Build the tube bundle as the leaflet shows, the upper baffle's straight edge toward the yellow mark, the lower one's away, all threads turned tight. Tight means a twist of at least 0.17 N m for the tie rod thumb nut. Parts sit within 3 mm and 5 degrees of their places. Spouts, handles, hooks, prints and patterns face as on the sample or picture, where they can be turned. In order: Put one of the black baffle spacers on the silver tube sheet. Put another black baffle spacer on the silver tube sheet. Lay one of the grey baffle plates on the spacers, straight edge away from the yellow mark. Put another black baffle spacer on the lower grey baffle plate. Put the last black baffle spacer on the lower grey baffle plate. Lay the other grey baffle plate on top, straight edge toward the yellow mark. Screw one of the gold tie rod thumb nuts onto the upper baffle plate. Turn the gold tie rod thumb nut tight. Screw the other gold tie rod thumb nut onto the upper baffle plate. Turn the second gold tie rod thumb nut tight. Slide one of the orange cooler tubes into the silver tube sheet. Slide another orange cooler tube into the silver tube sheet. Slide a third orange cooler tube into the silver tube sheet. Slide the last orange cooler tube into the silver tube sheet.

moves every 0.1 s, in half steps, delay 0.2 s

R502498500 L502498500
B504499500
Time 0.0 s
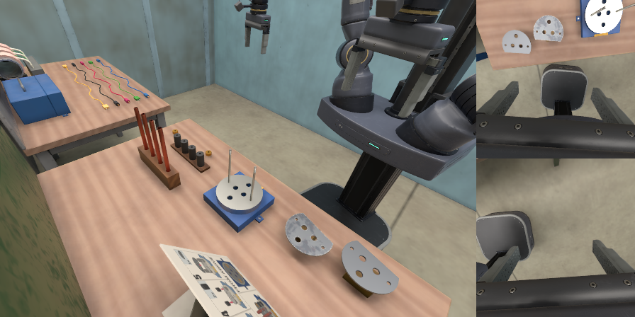C540 R523564506500600500448500586110e594475493 L568545346500600500448500585110e646476352

B514495500
B527490500
B539485500
B549481500
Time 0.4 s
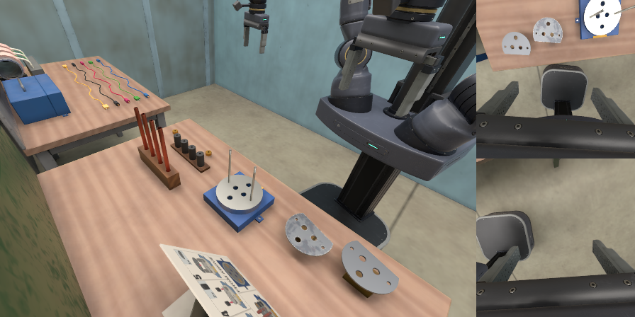C540 R518563505500600500448500586110e588475491 L563544345500600500448500585110e640476350

B554479500
B557479500
B555480500
R504498499 L504500499 B550481500
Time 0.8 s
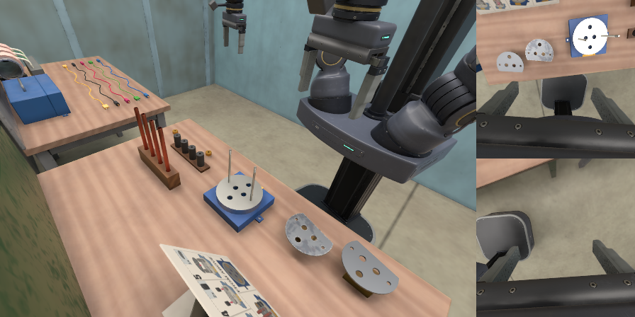C540 R496564501500600500448500586110e571475488 L541545341500600500448500585110e622476347

B542484501
B532488501
B519493500
hold
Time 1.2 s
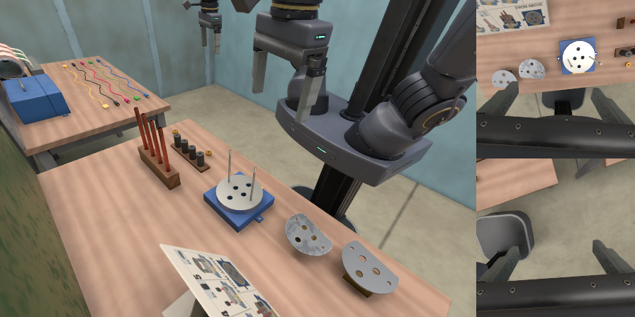C540 R473564496500600500448500585110e545475483 L518545337500600500448500585110e597476342

hold
hold
hold
hold
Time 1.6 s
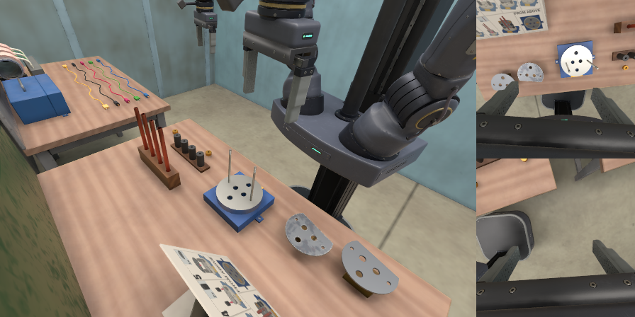C540 R473563496500600500448500586110e544475483 L518544337500600500448500585110e595476342

hold
hold
R504506472500498500460
R504514442500496500460
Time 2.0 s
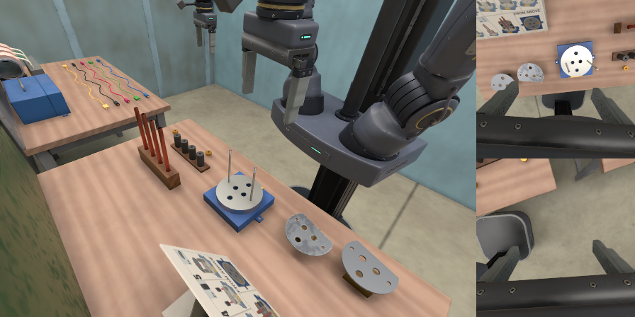C540 R472564496500600500448500585110e543475483 L517545337500600500448500585110e595476342

R505520417500494500460
R506522405500494500500
R506524403500494500500
R506524403500496500460
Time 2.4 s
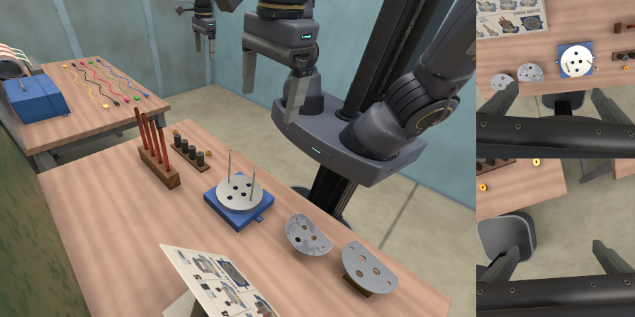C540 R472567482500600500445500584103e543475483 L517545337500600500448500585110e595476342

R505524399500496500460
R505524399498494500474
R504524401498494502500
R506524403500494502500
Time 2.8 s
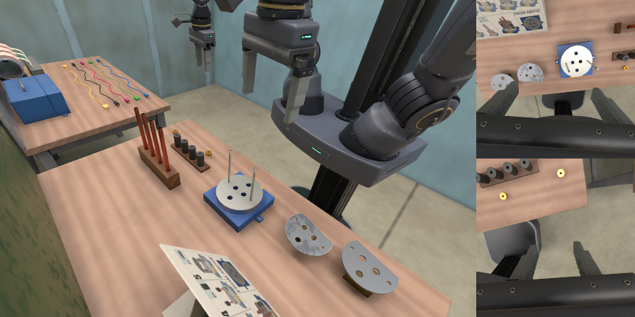C540 R473573461500600501442500582045e539476482 L517545337500600500448500585110e595476342

R506524401500494500500
R504524401
R504524401498496500500
R506524403498494502500
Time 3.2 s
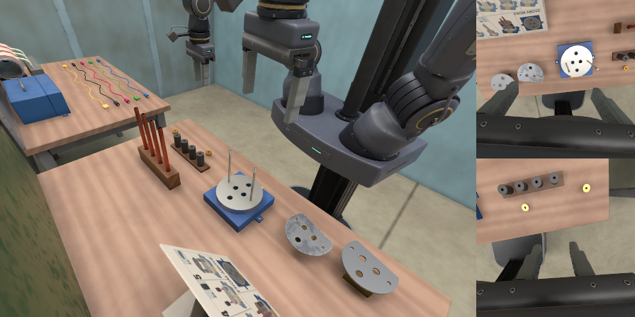C540 R474578440500600501439500579041e529478479 L517545337500600500448500585110e595476342

R506530405500494502500
R503538409500494500500
R504550415500494500500
R504562423500494502500
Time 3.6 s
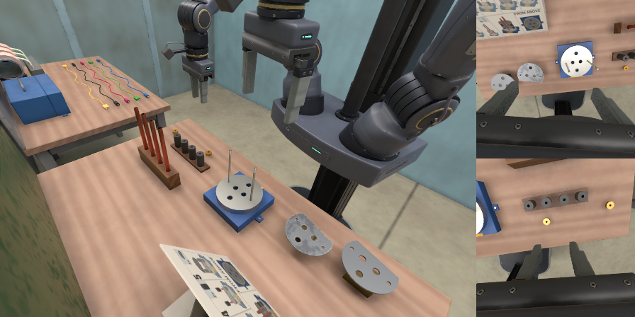C540 R475585419500600501436500577041e517482471 L517545337500600500448500585110e595476342

R505576438498494502500e442544445
R502586451498496500500e443550449
R502586470500496500500
R502578482500494502500
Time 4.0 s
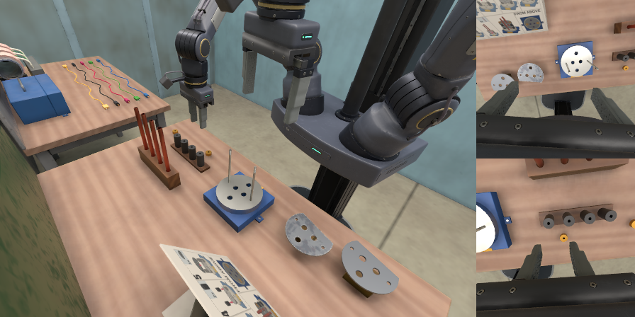C540 R475600403500600500433500574041e505490458 L517545337500600500448500585110e595476342

R502562492
R502542498
R502522500
hold
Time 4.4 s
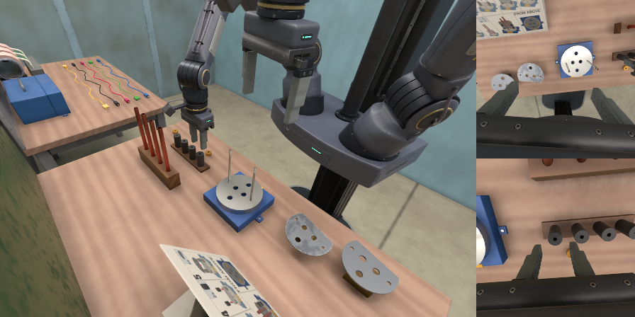C540 R475616399500600500431500572041e497499449 L517545337500600500448500585110e595476342

hold
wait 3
R502496500
hold
hold
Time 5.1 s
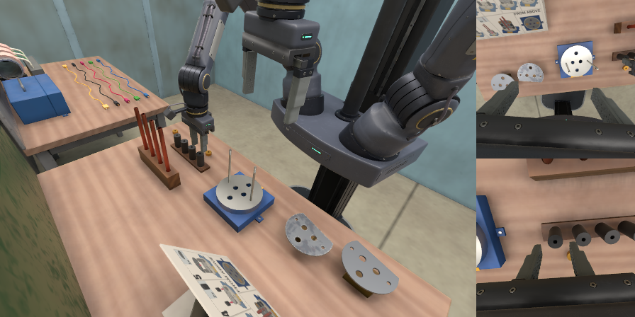C540 R475617399500600500431500572041e496500448 L517545337500600500448500585110e595476342

hold
R502520500
R502540500
R502540500
R502526500
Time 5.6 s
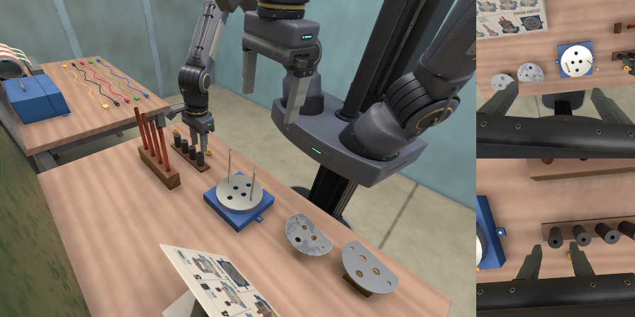C540 R475619399500600500431500572041e495501447 L517545337500600500448500585110e595476342

R502514500
R502504500
hold
hold
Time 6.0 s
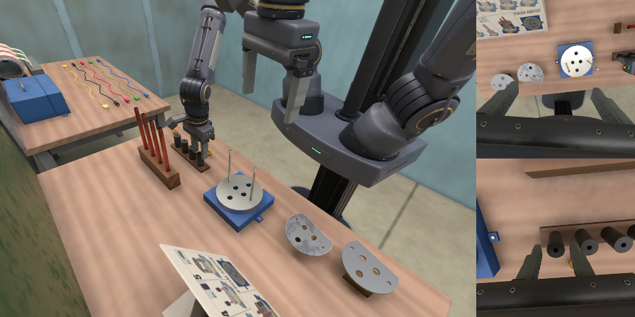C540 R475625399500600500431500572041e493505444 L517545337500600500448500585110e595476342

R502498500500500500460
hold
hold
hold
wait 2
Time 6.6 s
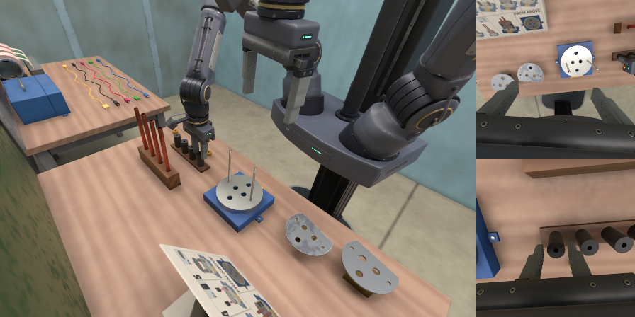C540 R475625399500600500431500572028e493505444 L517545337500600500448500585110e595476342

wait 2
R500470500 L518512493500484500500
R502438500 L533524487500468500500
R504412499 L545532481500462500500
R507402497 L547536479500460500500
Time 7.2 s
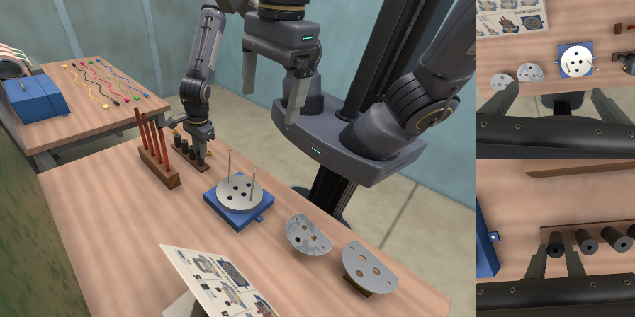C540 R475623399500600500431500572026e493504445 L518546336500600500445500583110e596476342

R510400492e534460534 L548538477500462500500
R513398484 L550540478500462500500
R521406478 L550538478500462500500
R529408467 L552538478500462500500
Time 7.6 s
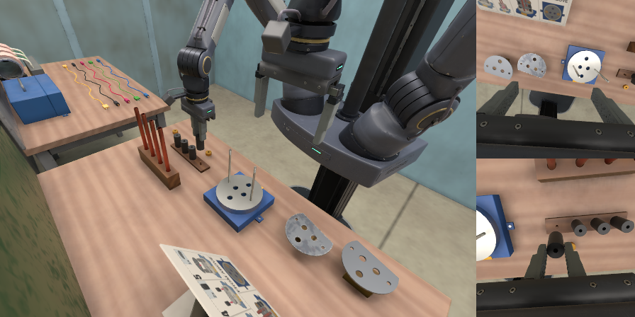C540 R476603398499600500431500572026e501493453 L528554331500600500423500564110e603475342

R540420457 L550538478500462500500
R548434449 L548536477500462500500
R558454437 L550538478500462500500
R564470430 L549538480500464500500
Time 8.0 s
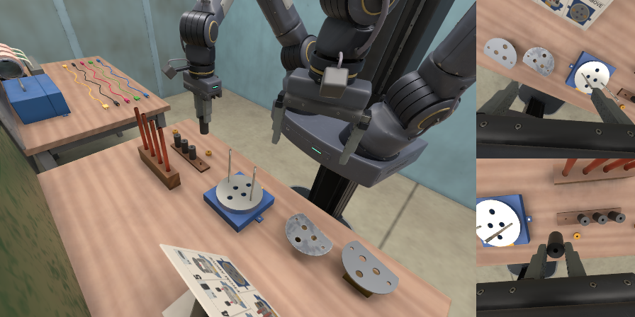C540 R482584392499600500431499572026e509486454 L538562327500600500408500539110e609474342

R566486428 L549538480500464500500
R569494427 L550538478498462500500
R571500427 L550538478498462500500
R569500427 L547536479500462500500
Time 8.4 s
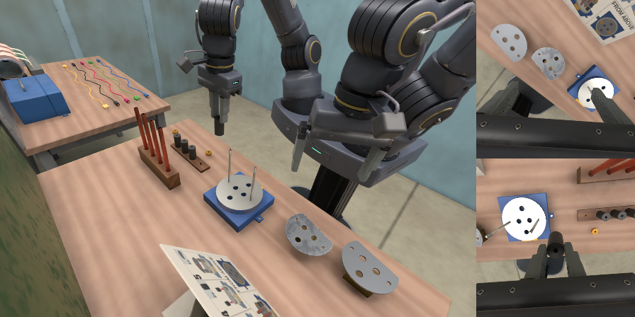C540 R495577377500600501431499572026e512485446 L548571322500600501401500512110e614474342

R566500430e506516440 L547536479500462500500
R561500435 L547538479500462500500
R548506449 L549538480500462500500
R534510464 L549536480500462500500
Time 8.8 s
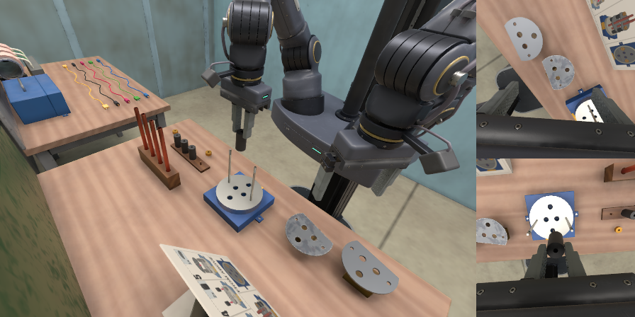C540 R510577361500600501431499572026e514487432 L559580317500600500401500483110e616474342

R520514482 L538528483498462500500
R510516492 L527520489498464500500
R502510500 L515510497500478500500
hold
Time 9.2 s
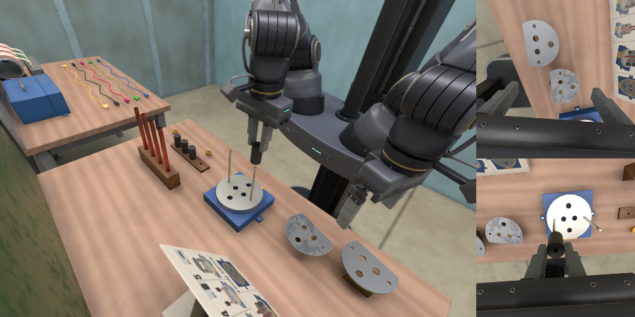C540 R518580352500600500431499572026e516490424 L568587312500600500410500456110e617474342

hold
hold
hold
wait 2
R499500504 L501498504
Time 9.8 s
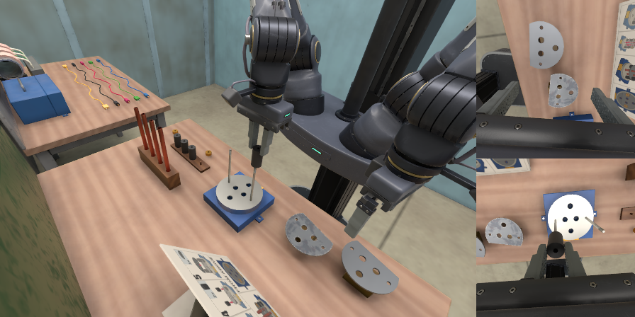C540 R518581352500600500431500572026e516490423 L570589311500600500415500447110e617475341

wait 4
R500500500
R500504500
R500508500
R502510502
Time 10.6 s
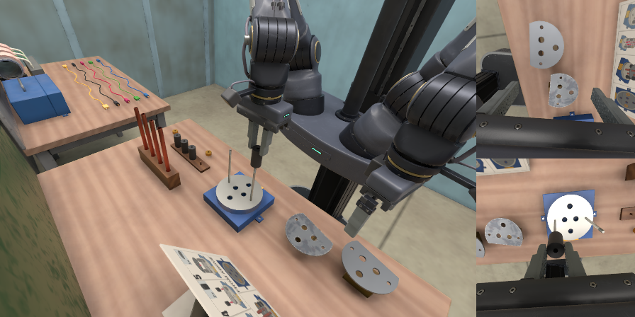C540 R518581352500600500431500572026e516491423 L570589312500600500415500447110e617475342

R502510502
R502506502
hold
hold
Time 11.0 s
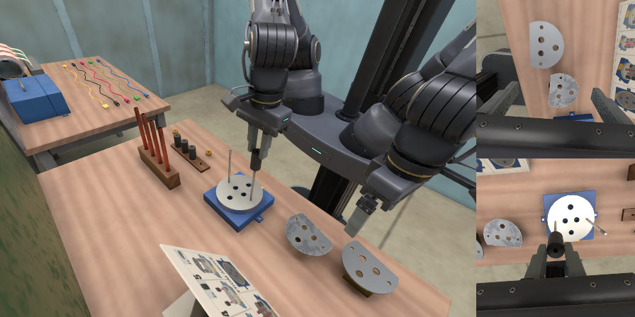C540 R518584352500600500431500572026e515491422 L570589311500600500415500447110e617475342

hold
R500518502
R500538502
R502552502 L500498502
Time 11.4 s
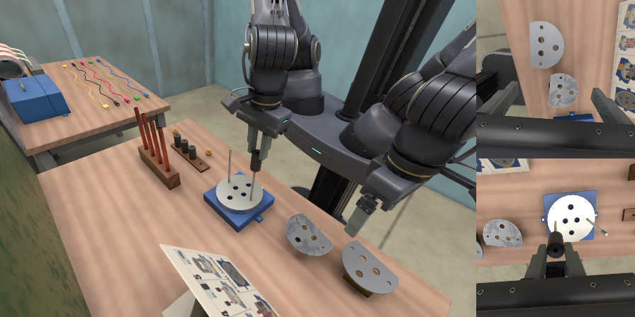C540 R518584351500600500431500572026e515491422 L570589312500600500415500447110e617475342

R501556504
R499558504
R500558502
R502560502
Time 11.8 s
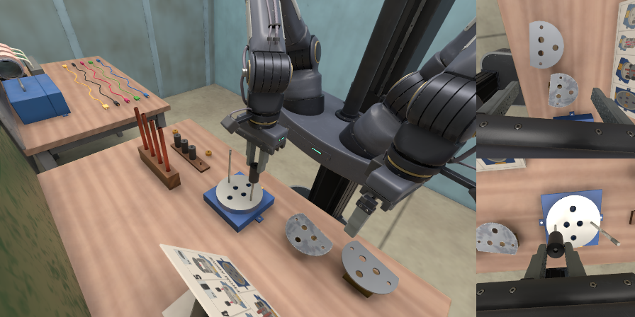C540 R518596352500600500431500572026e514495418 L570589311500600500415500447110e617475342

R502558502
R502548502e488528481
R502538502
R502528502
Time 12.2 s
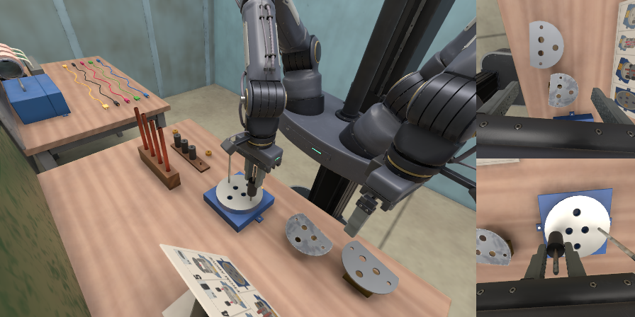C540 R518609352500600500431500572026e512500413 L570589311500600500415500447110e617475342

R500518502
R500508502
hold
hold
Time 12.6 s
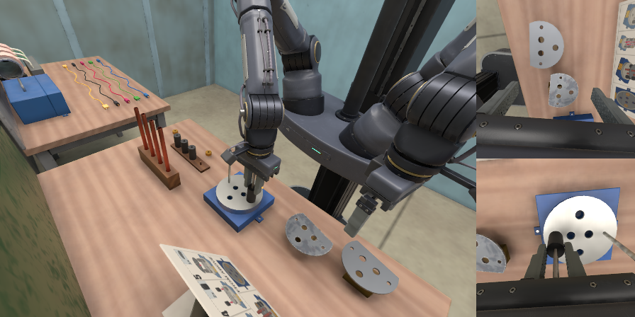C540 R518615352500600500431500572026e511504410 L570589311500600500415500447110e617475342

hold
R502498502500500500515
hold
hold
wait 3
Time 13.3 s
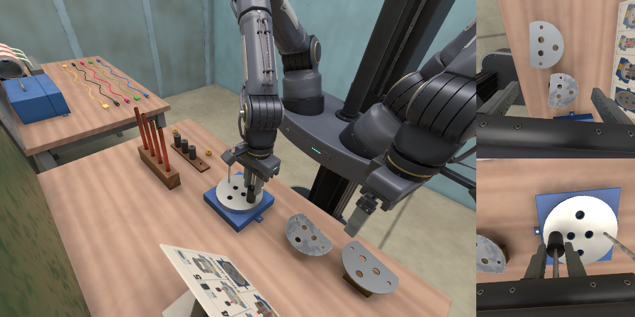C540 R518615352500600500431500572033e511505410 L570589311500600500415500447110e617475342

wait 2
R500470502
R500438502
R502410502
R496400507
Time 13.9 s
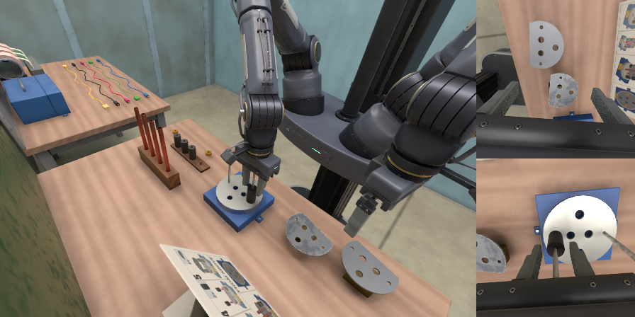C540 R518613352500600500431500572041e511503411 L570589311500600500415500447110e617475342

R475408530
R454432556
R437464575
R430488581
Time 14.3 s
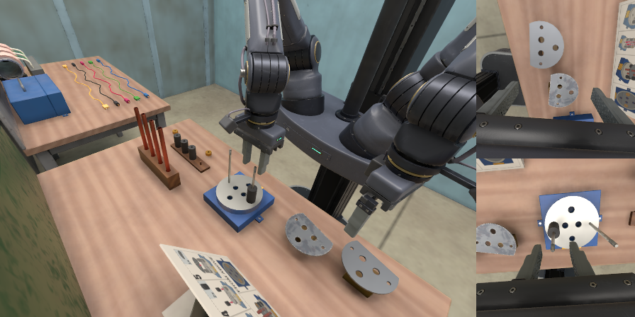C540 R516593354500600500431500572041e513494421 L570589311500600500415500447110e617475342

R425498586e474492574
R427500585 L502498502
R427502585500500500500
R427504585
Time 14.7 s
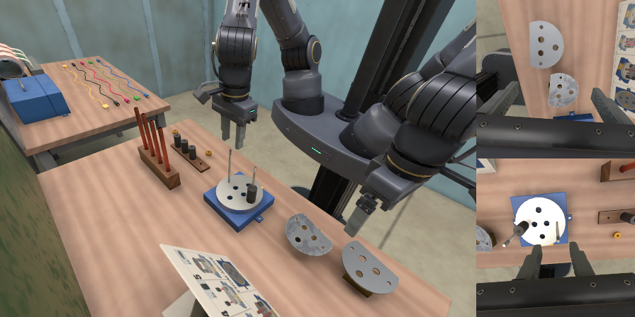C540 R501589370500600500431500572041e509490437 L570589312500600500415500447110e617475342

R427512585
R430522581
R433536578
R436552572
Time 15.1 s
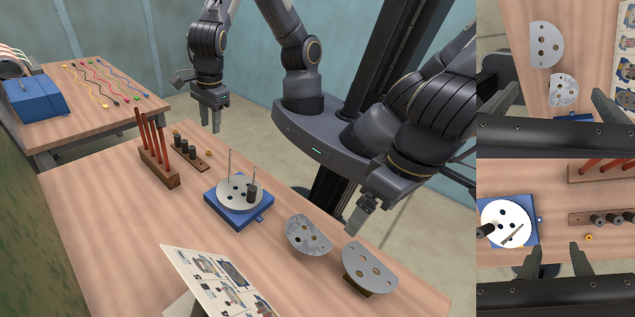C540 R485590388500600500431500572041e507489451 L570589312500600500415500447110e617475342

R448570561
R457584550
R473588533
R486586519e459548489
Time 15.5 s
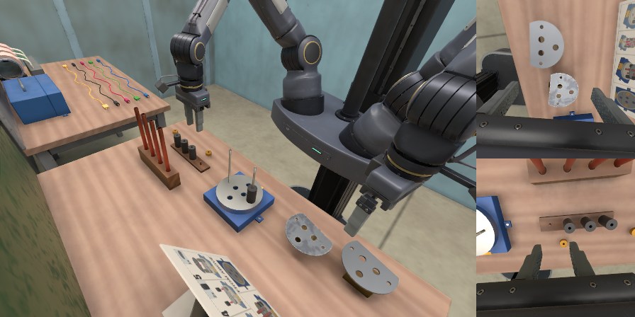C540 R471601404500600500431500572041e501493457 L570589312500600500415500447110e617475342

R494572509
R500550502
R502534500
R502524500
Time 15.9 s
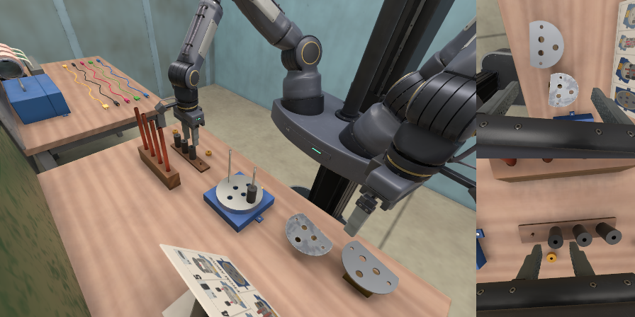C540 R467620408500600500431500572041e493503455 L570589312500600500415500447110e617475342

R502512500
hold
hold
hold
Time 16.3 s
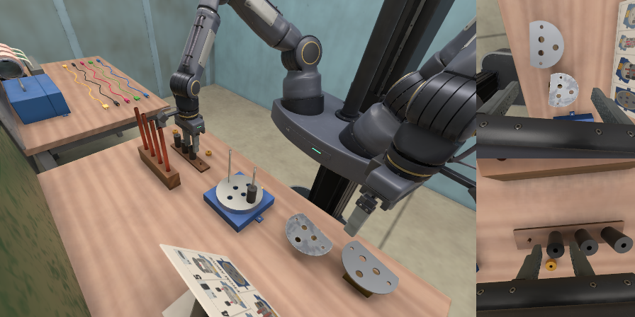C540 R467625408500600500431500572041e491506452 L570589312500600500415500447110e617475342

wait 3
R500498500
hold
R502498500
hold
R502498500500502500460
hold
R502500500500500500500
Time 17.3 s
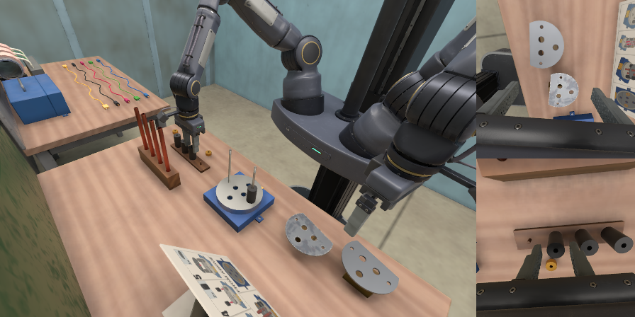C540 R467625408500600500431500572041e491506452 L570589312500600500415500447110e617475342

hold
hold
hold
R500498502
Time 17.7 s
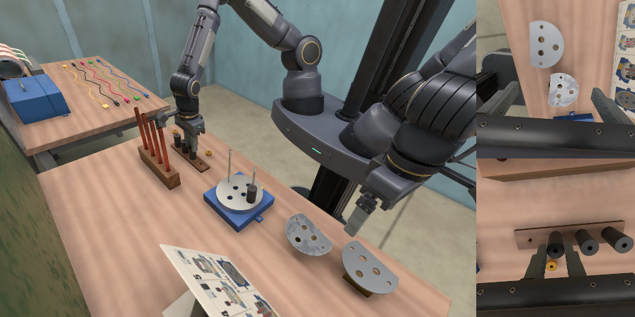C540 R467625408500600500431500572026e491506452 L570589312500600500415500447110e617475342

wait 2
R502498500
hold
R502482500 L490494510
R502454500 L470486524
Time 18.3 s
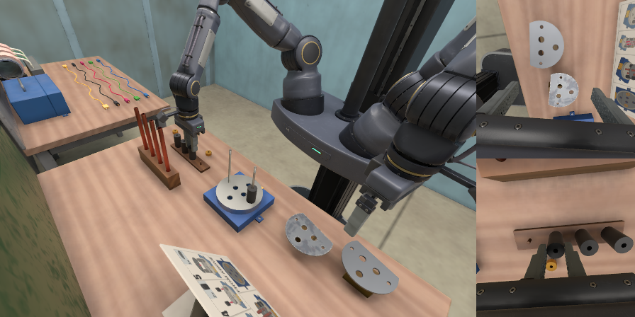C540 R467625408500600500431500572026e491506452 L570589312500600500415500447110e617475342

R502428498 L449486540
R505412497 L432492553
R509404494 L434518552
R515404487 L453556539
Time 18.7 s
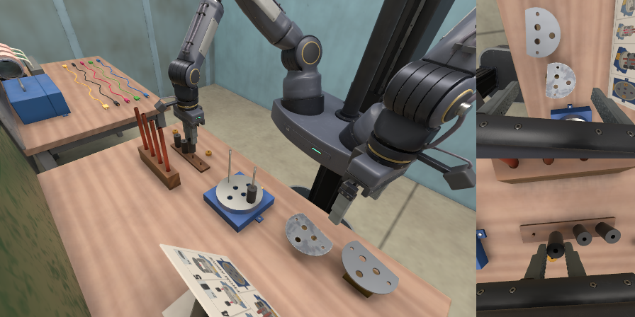C540 R467614408500600500431500573026e494501455 L562587318500600500415500447110e615474342

R521410478 L473584523
R529414469 L485594511
R537422459 L494594507
R545432450 L499588504
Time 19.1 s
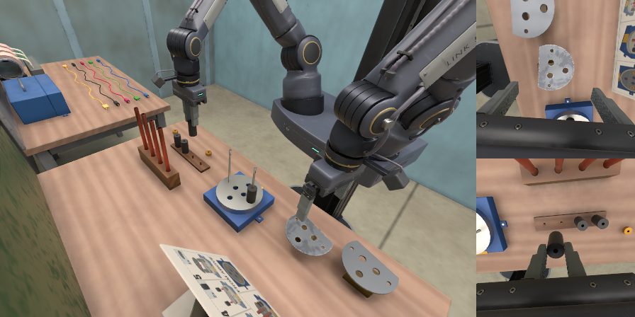C540 R470595404500600500431500572026e503492459 L552600325500600500415500447110e599477339

R553442442e515488485 L502574502
R557454434 L500556500
R561470433 L500534500
R564480430
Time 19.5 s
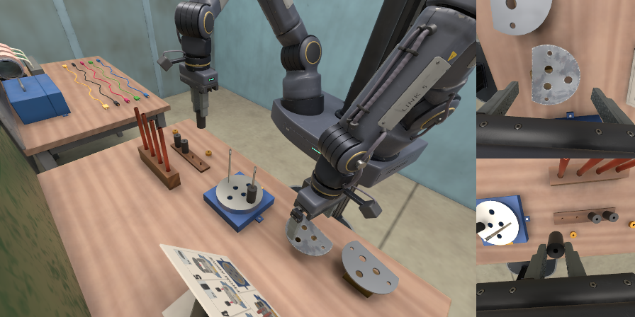C540 R480581393500600500431500572026e509486457 L552618326500600500415500447110e581485333

R564488430
R563496432
R555504440
R540508455
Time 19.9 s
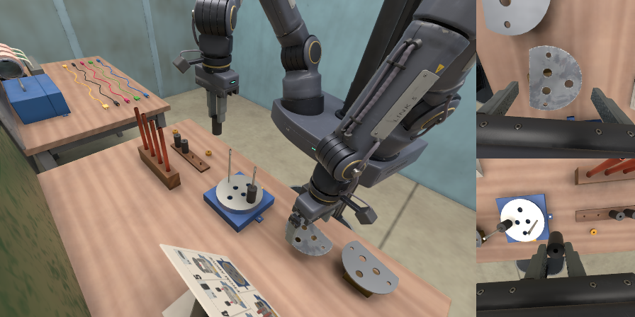C540 R494577378500600500431500572026e511486448 L551621325500600500415500447110e577488332

R527512471
R513516488
R507514497
R502506500
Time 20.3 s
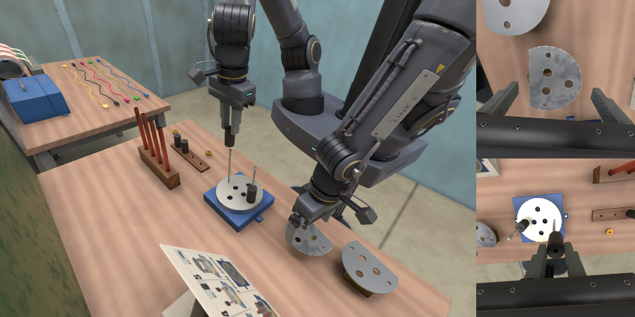C540 R502580369500600500431500572026e511488439 L551621325500600500415500447110e577488332

hold
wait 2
R502500502
R502504502
R502508502
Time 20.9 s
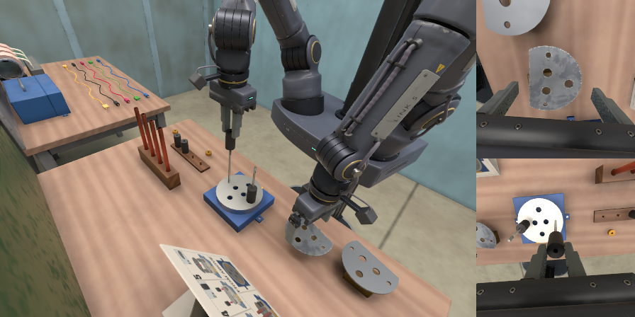C540 R502581368500600500431500572026e511488438 L551621325500600500415500447110e577488332

R502508502
R502508500
R502510500
R500508502
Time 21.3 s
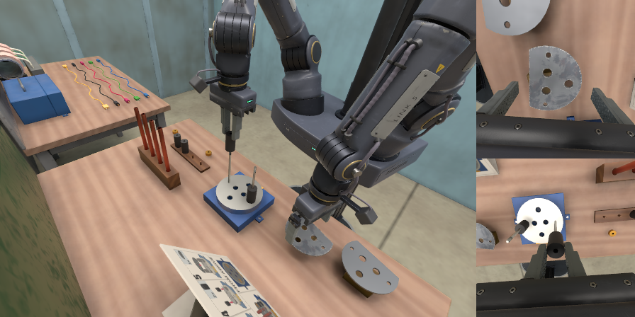C540 R502583368500600500431500572026e510488438 L551621325500600500415500447110e577488332

hold
R502498502
hold
hold
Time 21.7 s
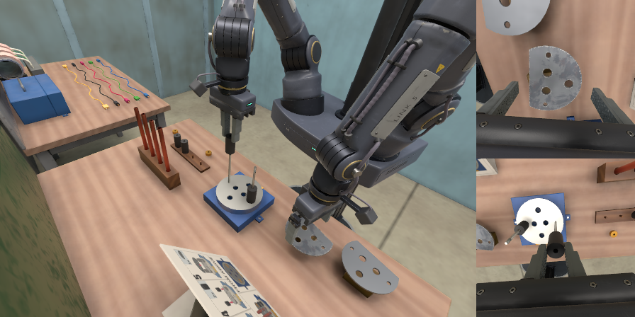C540 R502585368500600500431500572026e510489437 L551621325500600500415500447110e577488332

R502518500 L502520500498500500500
R500538500 L502538500
R500552502 L502538502
R502556502 L502526502
